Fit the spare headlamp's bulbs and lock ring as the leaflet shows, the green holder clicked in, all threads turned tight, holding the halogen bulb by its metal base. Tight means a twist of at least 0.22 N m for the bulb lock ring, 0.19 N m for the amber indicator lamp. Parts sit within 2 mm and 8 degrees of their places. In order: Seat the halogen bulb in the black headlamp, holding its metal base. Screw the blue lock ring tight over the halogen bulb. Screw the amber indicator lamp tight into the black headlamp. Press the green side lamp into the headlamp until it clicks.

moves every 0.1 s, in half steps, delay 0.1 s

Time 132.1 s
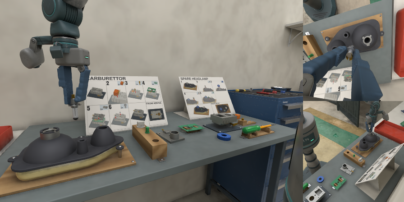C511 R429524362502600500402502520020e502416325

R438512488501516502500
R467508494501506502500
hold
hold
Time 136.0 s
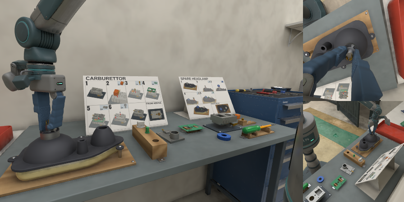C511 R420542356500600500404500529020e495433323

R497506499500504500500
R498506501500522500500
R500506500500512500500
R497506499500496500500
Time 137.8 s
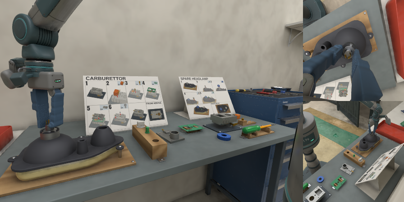C511 R419537356500600500404500529030e495430323

R518442505501490502518
R542458514505482509500
R570480522509470516516
R595486529517460520500
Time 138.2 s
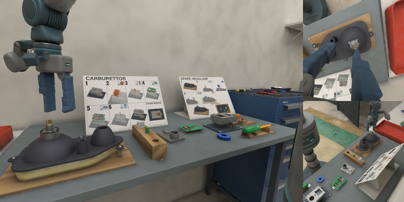C511 R425528358495600502402494519052e500419323

R611484534524454524514
R618482536531450524500
R616482535534454521500
R588490527529466512500
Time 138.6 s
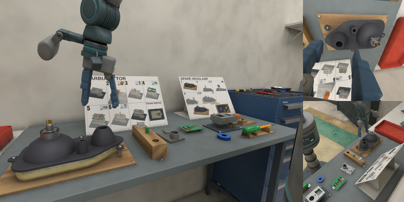C511 R452524367470594517406475476076e520391325

R557498516523478505500
R537504510516484503500
R523504501509490501500
R509504495
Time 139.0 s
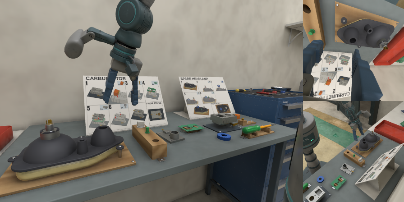C511 R462524371463590523412474460076e526386326

hold
hold
hold
hold
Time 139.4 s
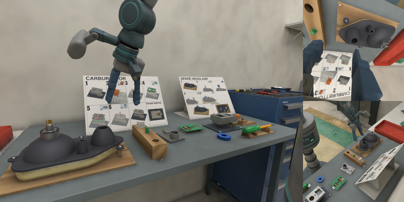C511 R462524371464590523412475460076e526386326

hold
R506502494506496500500
R523502501513492500500
R542504508521486500500
R566506515532478501500
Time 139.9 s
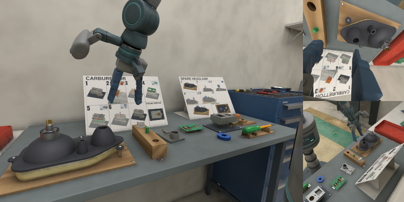C511 R466524372462589526414476455076e528385327

R587506525542468500500
R606504532551464497500
R616504535556462491500
R620506534549464476500
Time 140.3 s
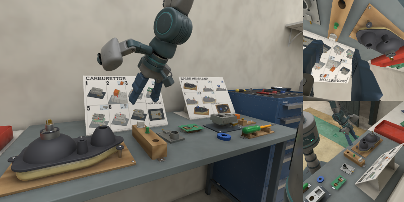C511 R486525378454578543428496431076e534385334

R621510533536466461500
R623514531519464448500
R625516530506462439500
R624520528495462439500
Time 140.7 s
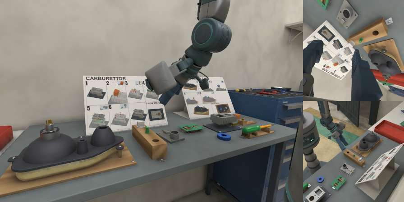C511 R509527385460578549451527417076e542384340

R623528526490460442500
R622536527484456448500
R618544524479452452500
R612552522475450460500
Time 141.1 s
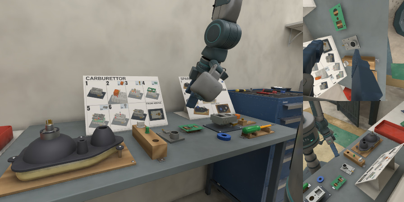C511 R539533392483593533499533406076e559382349

R603558520473452467500
R594560519468454472500
R584560515466458477500
R578560513470460484500
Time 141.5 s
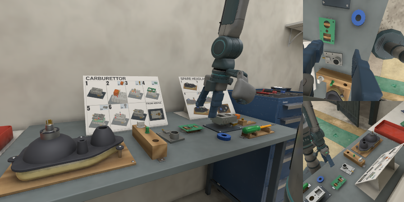C511 R559544396496599512535513407076e566390359

R578560513477462488500
R564550511487472492500
R547538510496484495500
R523520505
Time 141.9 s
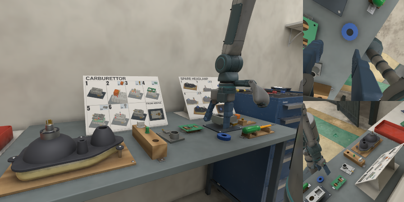C511 R576557400504600494560493420076e576404372

R507506502
R499500498499500498500
hold
hold
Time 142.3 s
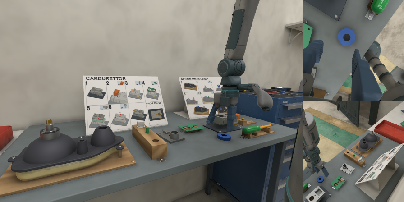C511 R578558400505600494561492421076e576404373

hold
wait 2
R499498496
hold
hold
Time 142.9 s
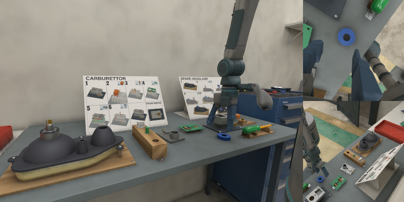C511 R578558400505600494561492421076e576404373

hold
R511512507
R522524516502498499495
R531534518
R529536514500500500493
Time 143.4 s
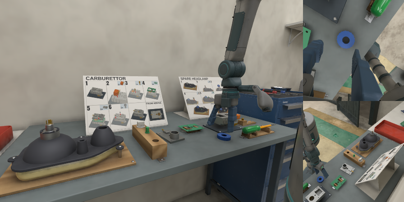C511 R581562403505600494562492422071e579408375

R517538507
R505534503
R497524503
R494516502
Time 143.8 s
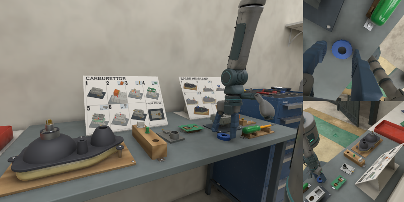C511 R585569405505600494561492421069e581415379

hold
R497502499
hold
R499500498502500499474
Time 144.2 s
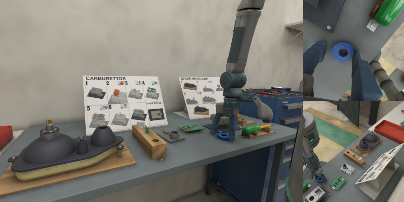C511 R584571405505600494561492421069e581416379

hold
R499500496500500500500
hold
hold
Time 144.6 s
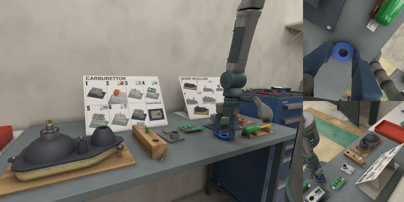C511 R584570405505600495561493421054e581416379

hold
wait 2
R499478498500498500500
R497450499504496501500
R493420498513490502500
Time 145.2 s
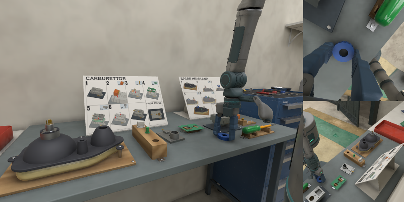C511 R584569405505600494562493422053e581414378

R489400497522482504500
R478384496533474504500
R458384488539470505500
R438396482541468504500
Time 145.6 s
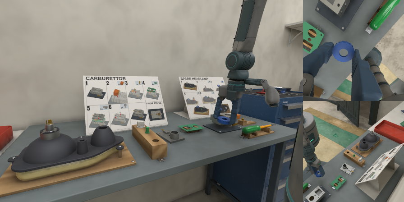C511 R581545405500599515573510433053e580389361

R417418476542470500500
R390448463540470500500
R375466462537468505500
R370480459533466511500
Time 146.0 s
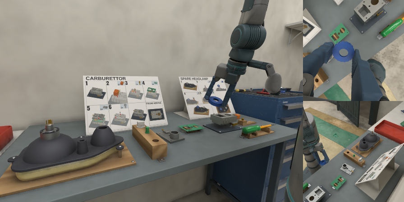C511 R562529400492590542586528457053e568379349

R369486457529466512500
R369492455522466510500
R368498453515466508500
R367500451516466510500
